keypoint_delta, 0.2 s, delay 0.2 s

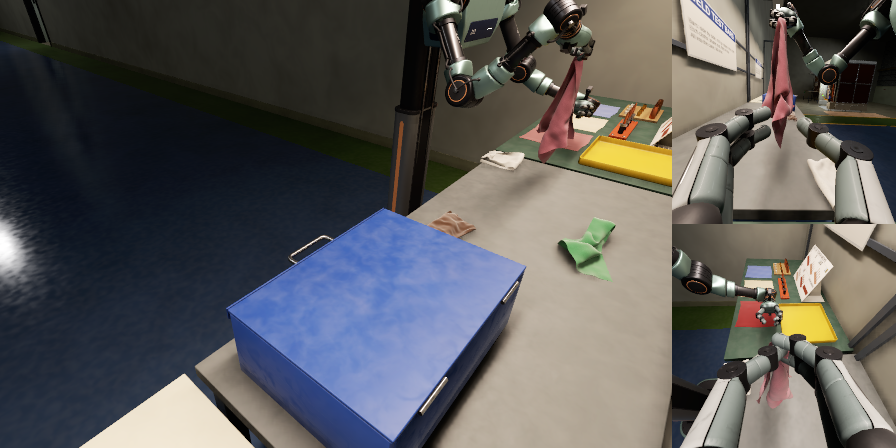R 743 201 1288, 66 50 56, 69 -11 -72, 0, tips 0 -4 145, 12 -5 143, -12 2 147. L 907 427 1497, -66 -18 -73, -74 0 67, 28, tips 0 23 146, 12 -22 147, -12 -22 147. Base. Camera 1458, 0 54 84, 100 0 0

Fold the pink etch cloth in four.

R501500500499501500499501500t500529480i500484490m500474484 L500500500503501498496501504t500501500i500500500m500500500 B500500500
